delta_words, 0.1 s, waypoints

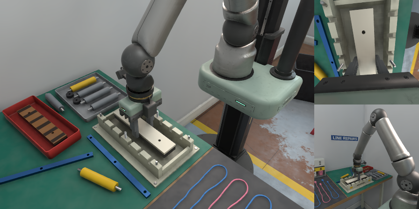R -47 496 486, 0 100 0, 72 0 69, 44. Base. Camera 539, -1 64 77, 100 1 0

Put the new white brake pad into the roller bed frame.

R down 4 near 2 tipaway 0 close 10 B500500500
